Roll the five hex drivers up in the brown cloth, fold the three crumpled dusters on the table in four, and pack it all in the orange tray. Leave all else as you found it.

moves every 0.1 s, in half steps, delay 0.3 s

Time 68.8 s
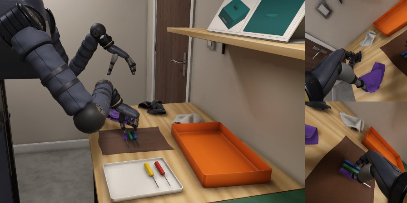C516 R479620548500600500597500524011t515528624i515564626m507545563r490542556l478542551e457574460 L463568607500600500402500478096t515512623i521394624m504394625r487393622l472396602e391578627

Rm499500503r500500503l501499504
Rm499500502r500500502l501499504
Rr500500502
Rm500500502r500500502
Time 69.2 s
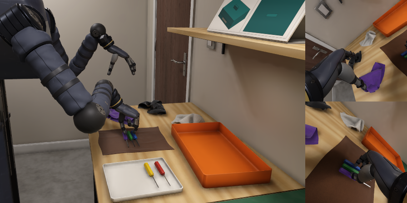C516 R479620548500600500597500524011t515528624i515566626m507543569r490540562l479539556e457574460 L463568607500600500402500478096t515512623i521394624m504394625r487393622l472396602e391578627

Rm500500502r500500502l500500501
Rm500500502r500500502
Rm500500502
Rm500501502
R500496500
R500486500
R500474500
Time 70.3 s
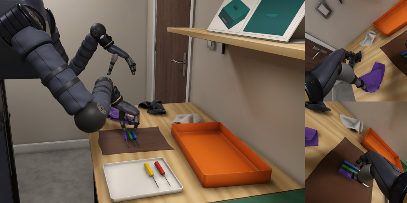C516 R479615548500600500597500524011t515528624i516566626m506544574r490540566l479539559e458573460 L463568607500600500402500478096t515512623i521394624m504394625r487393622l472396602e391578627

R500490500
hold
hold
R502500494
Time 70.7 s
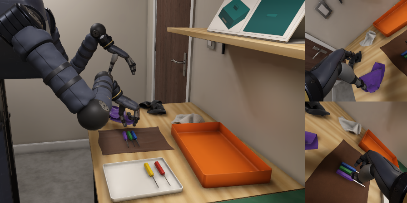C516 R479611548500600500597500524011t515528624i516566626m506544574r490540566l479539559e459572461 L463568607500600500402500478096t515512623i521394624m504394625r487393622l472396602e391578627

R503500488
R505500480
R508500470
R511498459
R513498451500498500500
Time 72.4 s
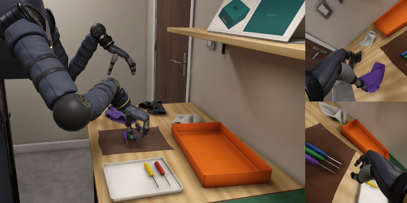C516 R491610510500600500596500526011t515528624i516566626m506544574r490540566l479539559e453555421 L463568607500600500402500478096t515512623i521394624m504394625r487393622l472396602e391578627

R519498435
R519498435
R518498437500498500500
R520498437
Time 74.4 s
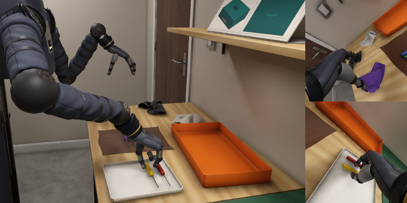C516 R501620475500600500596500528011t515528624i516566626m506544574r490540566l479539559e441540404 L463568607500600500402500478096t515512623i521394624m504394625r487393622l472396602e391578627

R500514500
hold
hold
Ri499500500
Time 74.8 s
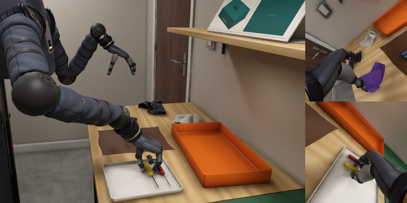C516 R502623475500600500596500528011t515528624i516566626m506544574r490540566l479539559e441541404 L463568607500600500402500478096t515512623i521394624m504394625r487393622l472396602e391578627

hold
Rt500504500i500496500
Ri500495500
Rt500504500i501494500
Rt500504500i501494500
Rt499500500i501497499
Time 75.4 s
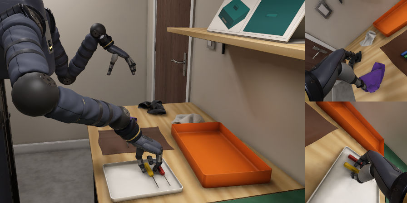C516 R502623475501600500596499528008t515531624i515564626m506544574r490540566l479539559e441541404 L463568607500600500402500478096t515512623i521394624m504394625r487393622l472396602e391578627

Rt500504499i501494498
Rt500508497i501490496m500500497r500501498l500501498
Rt501512496i501489496r500500497l501500497
Rm500500497r500500497l501501497
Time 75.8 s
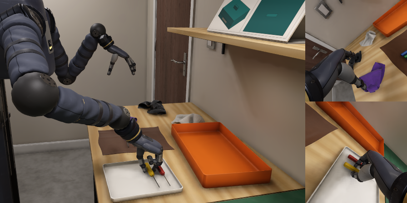C516 R502623475501600500596499528006t515532625i516561626m506544574r490540566l479539559e441541404 L463568607500600500402500478096t515512623i521394624m504394625r487393622l472396602e391578627

Rt501511497m500500497r500500497l501501497
Rm500500497r500500497
Rm500500497r500500497l500500498
Ri501491498m500500497r500500497l500500498
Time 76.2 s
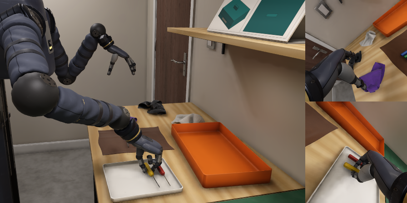C516 R501624475500600500596500528004t515532624i516560625m506544571r490540562l479540556e441541404 L463568607500600500402500478096t515512623i521394624m504394625r487393622l472396602e391578627

hold
Rt502511497m500500497r500501498l500501498
R500502500
R500496500m500500497r500501498l500501498
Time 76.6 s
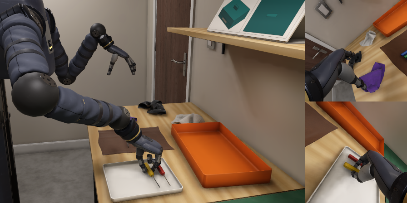C516 R501624475500600500596500528004t515532624i516559625m506544567r490540559l479540553e441541404 L463568607500600500402500478096t515512623i521394624m504394625r487393622l472396602e391578627

R500490500
R500482500
R500478500m500501499r499502499e504482494
R500478500
R500482500
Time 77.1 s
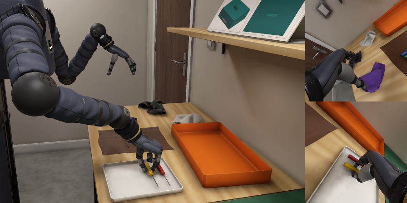C516 R501622475500600500596500528004t516532624i516560625m507544564r490541557l478542551e441540404 L463568607500600500402500478096t515512623i521394624m504394625r487393622l472396602e391578627

hold
R500496500
hold
hold
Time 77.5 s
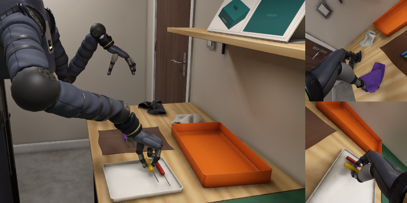C516 R501618475500600500596500528005t516532624i516560625m507545563r490543556l478542551e442538403 L463568607500600500402500478096t515512623i521394624m504394625r487393622l472396602e391578627

R500496504
R499492508
R499486514
R499480518
R496474526
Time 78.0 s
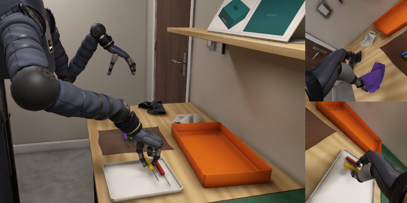C516 R501618476500600500596500528005t516532624i516560625m507545563r490543556l478542551e442538403 L463568607500600500402500478096t515512623i521394624m504394625r487393622l472396602e391578627

R494472536
R489476545
R484482553
R482490557
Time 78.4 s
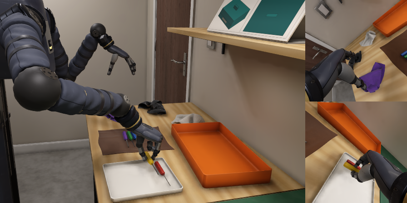C516 R501613480500600500596500528005t516532624i516560625m507545563r490543556l478542551e444539405 L463568607500600500402500478096t515512623i521394624m504394625r487393622l472396602e391578627

R480496559
R478498561
R478500563500502500500e527536542
R478500563
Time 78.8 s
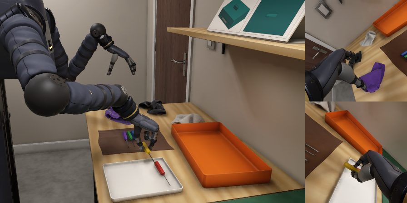C516 R497610492500600500596500528005t516532624i516560625m507545563r490543556l478542551e448545410 L463568607500600500402500478096t515512623i521394624m504394625r487393622l472396602e391578627

R478498561
R478498561
R478500561
R478500561500502500500
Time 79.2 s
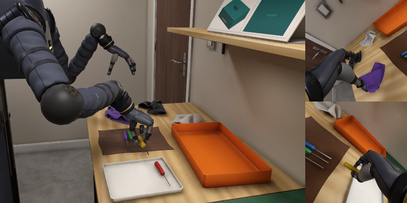C516 R492610505500600500596500527005t516532624i516560625m507545563r490543556l478542551e453553420 L463568607500600500402500478096t515512623i521394624m504394625r487393622l472396602e391578627

R478498561
R478498561
R478498561e518526561
R478498561500502500500e518524563
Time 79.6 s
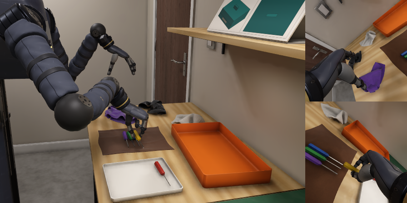C516 R487609518500600500596500526005t516532624i516560625m507545563r490543556l478542551e456562431 L463568607500600500402500478096t515512623i521394624m504394625r487393622l472396602e391578627

R478498561e512524565
R478500561e508524565
R478500561e506520565
R480500559e504518562
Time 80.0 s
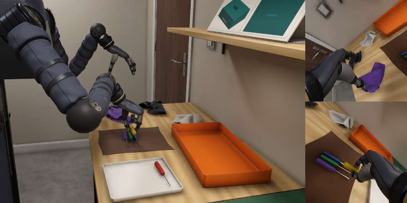C516 R483609531500600500597500525005t516532624i516560625m507545563r490543556l478542551e459567445 L463568607500600500402500478096t515512623i521394624m504394625r487393622l472396602e391578627

R480504555500502500500e500516558
R485518537
R490528521
R497532508
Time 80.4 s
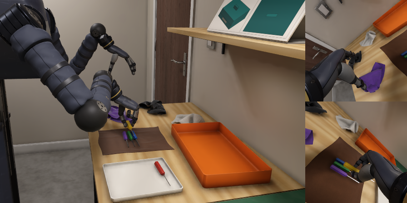C516 R478609543500600500597500525005t516532624i516560625m507545563r490543556l478542551e459571458 L463568607500600500402500478096t515512623i521394624m504394625r487393622l472396602e391578627

R500530502
R500522498
R500514498
R500506500
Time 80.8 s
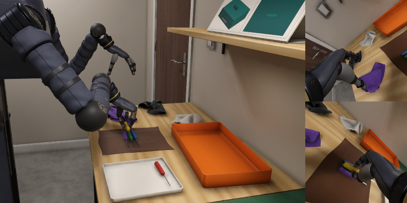C516 R476615548500600500597500524005t516532624i516560625m507545563r490543556l478542551e457573461 L463568607500600500402500478096t515512623i521394624m504394625r487393622l472396602e391578627

hold
hold
hold
R500504500
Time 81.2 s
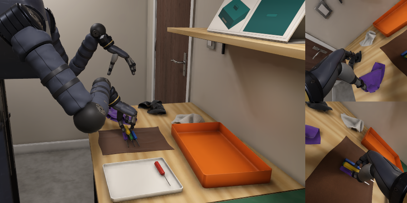C516 R476618548500600500597500524005t516532624i516560625m507545563r490543556l478542551e456574460 L463568607500600500402500478096t515512623i521394624m504394625r487393622l472396602e391578627

R500508500
R500510500500502500500
R500510502
hold
hold
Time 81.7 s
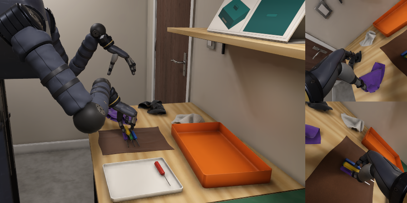C516 R476619548500600500597500524005t516532624i516560625m507545563r490543556l478542551e456574460 L463568607500600500402500478096t515512623i521394624m504394625r487393622l472396602e391578627

hold
Rt501506499i501496499
Rt500501500i500499500
Rt500499500i500501500
Rt500497500i500503500
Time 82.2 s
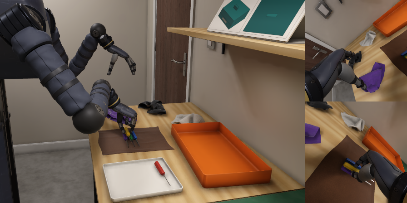C516 R476620548500600500597500524005t516532624i516560625m507545563r490543556l478542551e456575461 L463568607500600500402500478096t515512623i521394624m504394625r487393622l472396602e391578627

Rt500496500i499504500
Rt500497500
Ri500503500m500498503r500498504l500500503
Rm500499503r500499504l500499503
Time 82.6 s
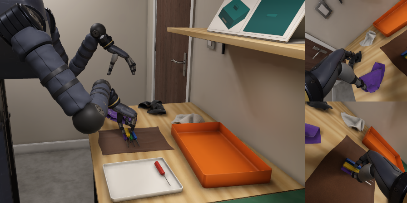C516 R476620548500600500597500524008t516530624i516562626m507545563r490543556l478542551e456575461 L463568607500600500402500478096t515512623i521394624m504394625r487393622l472396602e391578627

Rm500499507r500498507l501498506
Rl500499503
Rt499500500r500500504l500500503
Rm500500502r500500502l500500502
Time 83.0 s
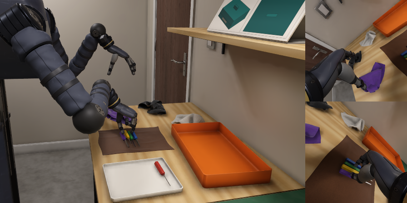C516 R476620548500600500597500524012t516528624i515566626m507544566r490541559l478541554e456575461 L463568607500600500402500478096t515512623i521394624m504394625r487393622l472396602e391578627

Rm500500502r500500502
Rm500500502
Rm500500502r500500501l501500501
Rm500500502r500500501
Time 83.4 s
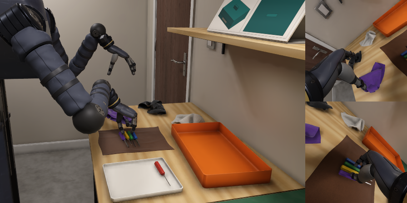C516 R476620548500600500597500524012t515528624i516566626m507543572r490540565l478540559e456575461 L463568607500600500402500478096t515512623i521394624m504394625r487393622l472396602e391578627

Rl501499501
R500494500
R500484500
R500472500
R500466500e514490501
R500466500
R500470498
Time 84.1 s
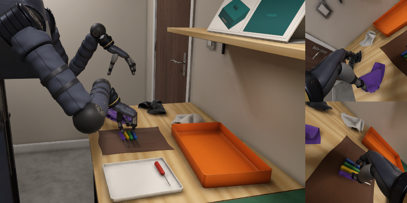C516 R476618548500600500597500524012t515528624i516566626m507543574r490540566l479539560e456574461 L463568607500600500402500478096t515512623i521394624m504394625r487393622l472396602e391578627

R500478500
R500490500
hold
hold
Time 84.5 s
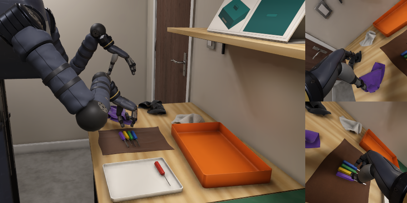C516 R476611548500600500597500524012t515528624i516566626m507543574r490540566l479539560e459573461 L463568607500600500402500478096t515512623i521394624m504394625r487393622l472396602e391578627

R502500496
R505500490
R509498481
R512498471
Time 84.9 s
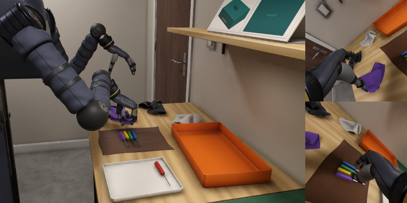C516 R476610548500600500597500524012t515528624i516566626m507543574r490540566l479539560e459572461 L463568607500600500402500478096t515512623i521394624m504394625r487393622l472396602e391578627

R517500461
R521500451500498500500
R528498444e502476440
R528498440e502472436
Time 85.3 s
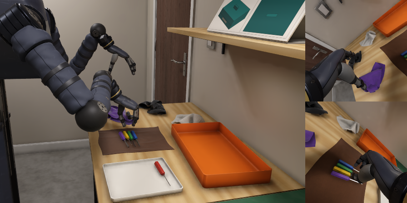C516 R479610542500600500597500524012t515528624i516566626m507543574r490540566l479539560e459571455 L463568607500600500402500478096t515512623i521394624m504394625r487393622l472396602e391578627

R528498438500498500500
R528500438
R530500438
R528500440
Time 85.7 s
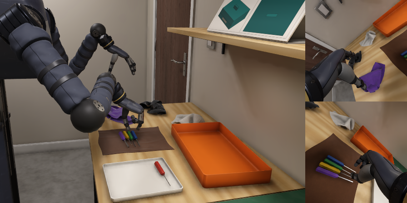C516 R485610529500600500597500525012t515528624i516566626m507543574r490540566l479539560e459566442 L463568607500600500402500478096t515512623i521394624m504394625r487393622l472396602e391578627

R528498440500498500500
R528498438e490460443
R530498438
R530498438
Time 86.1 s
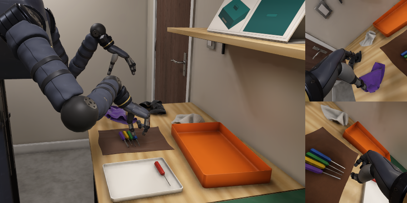C516 R492609516500600500597500526012t515528624i516566626m507543574r490540566l479539560e456560429 L463568607500600500402500478096t515512623i521394624m504394625r487393622l472396602e391578627

R528500438500498500500
R528500438
R528498438
R528498440
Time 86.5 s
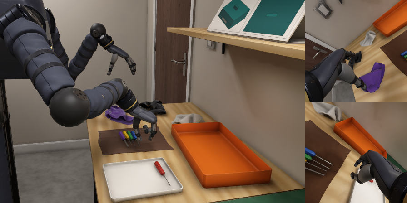C516 R498609503500600500596500527012t515528624i516566626m507543574r490540566l479539560e453551418 L463568607500600500402500478096t515512623i521394624m504394625r487393622l472396602e391578627

R528498440500498500500
R528500440
R528502442
R526510448
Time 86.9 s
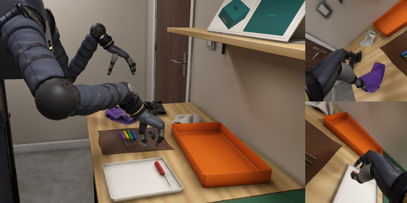C516 R505609490500600500596500528012t515528624i516566626m507543574r490540566l479539560e449544410 L463568607500600500402500478096t515512623i521394624m504394625r487393622l472396602e391578627

R517522463
R509534481e498498498
R505538492500498500500
R502534498
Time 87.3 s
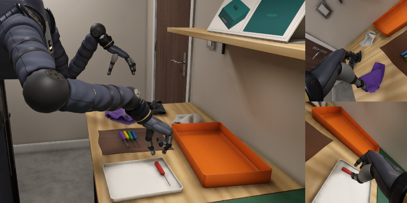C516 R510611479500600500596500528012t515528624i516566626m507543574r490540566l479539560e446540406 L463568607500600500402500478096t515512623i521394624m504394625r487393622l472396602e391578627

R498526500500500500500
R498514502
R500506500
R500502500
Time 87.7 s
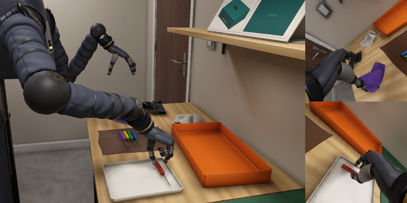C516 R510618478500600500596500529012t515528624i516566626m507543574r490540566l479539560e446541407 L463568607500600500402500478096t515512623i521394624m504394625r487393622l472396602e391578627

hold
hold
R500504500
R500510500
R500516500
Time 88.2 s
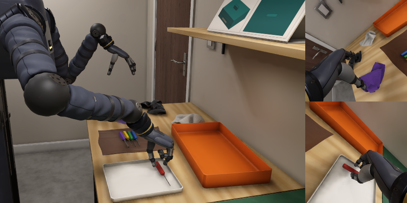C516 R510619479500600500596500529012t515528624i516566626m507543574r490540566l479539560e446542407 L463568607500600500402500478096t515512623i521394624m504394625r487393622l472396602e391578627

R500518500
R500516500
R500512500
hold
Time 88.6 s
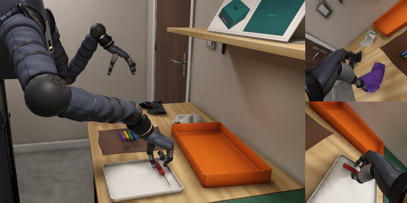C516 R510622478500600500596500529012t515528624i516566626m507543574r490540566l479539560e446544408 L463568607500600500402500478096t515512623i521394624m504394625r487393622l472396602e391578627

R498504500i499500500
hold
hold
Rt501505500i501495500
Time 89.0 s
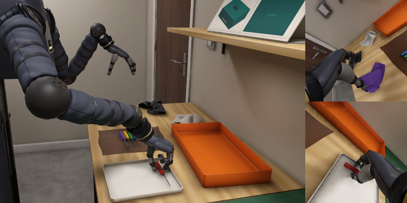C516 R510623479500600500596500529011t514528624i515565626m507543574r490540566l479539560e446544409 L463568607500600500402500478096t515512623i521394624m504394625r487393622l472396602e391578627

hold
Rt501505500i501494500
Rt500505500i500493500
Rt500502499i500496499
Rt500506498i501492497m500500499r500500498l500500499
Rt501511496i502488495m500500497r500500497l500500497
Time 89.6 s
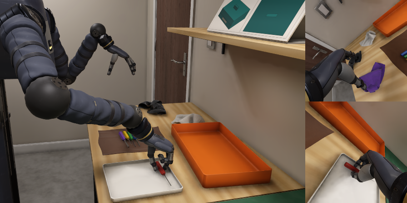C516 R511623479501600500596499529006t515532625i516563626m507543574r490540566l479539560e446544409 L463568607500600500402500478096t515512623i521394624m504394625r487393622l472396602e391578627

Rl501500497
Rt501512497m500500497r500500497
Rm500500497r500500497l501501497
Rt501511497m500500497
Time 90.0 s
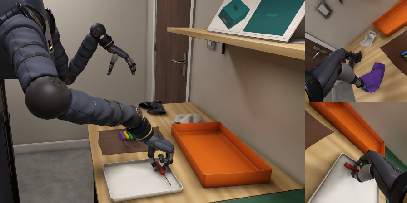C516 R511624479500600500596500529004t515532624i516560625m507544572r490540564l479539558e446544409 L463568607500600500402500478096t515512623i521394624m504394625r487393622l472396602e391578627

Rm500500497r500500497l500500498
Rm500500497r500501497l500500498
hold
Rm500500497r500501498l500501498
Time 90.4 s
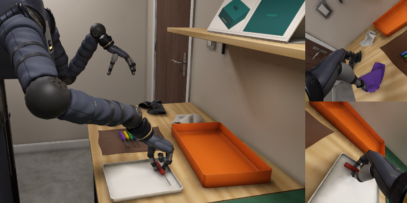C516 R510624479500600500596500529004t515533624i516560625m507544568r490540561l479540554e446544409 L463568607500600500402500478096t515512623i521394624m504394625r487393622l472396602e391578627

R498500500
R498494500m500501498r500501498
R500484500
R502478500t501512496m499501499l500501499
